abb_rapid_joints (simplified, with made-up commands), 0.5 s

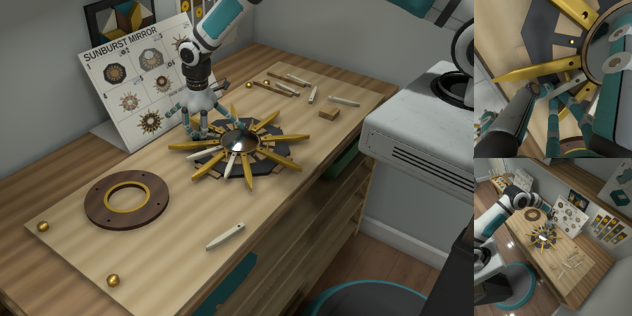R joints -15 64 75 0 41 -104, 670 160 44, 0 -1 -100, -49 87 -1, 15, tips 0 -11 148, 113 -37 129, 9 14 148, -9 14 149, -113 -37 129. Torso joints 788. Base. Camera -102 817 743, 54 -57 -62, -72 -69 1
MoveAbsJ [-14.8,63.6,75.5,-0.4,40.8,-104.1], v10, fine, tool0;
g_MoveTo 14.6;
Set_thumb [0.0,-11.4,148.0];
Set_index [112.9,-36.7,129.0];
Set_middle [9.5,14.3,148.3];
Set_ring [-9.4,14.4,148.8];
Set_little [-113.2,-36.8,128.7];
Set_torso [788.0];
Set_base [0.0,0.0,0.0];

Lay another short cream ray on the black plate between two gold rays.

MoveAbsJ [-14.8,63.9,75.3,-0.4,40.7,-104.1], v10, fine, tool0;
g_MoveTo 0.2;
Set_thumb [0.0,-6.7,145.7];
Set_index [113.1,-36.9,128.8];
Set_middle [8.9,11.7,147.3];
Set_ring [-9.0,12.2,147.1];
Set_base [0.0,0.1,0.0];
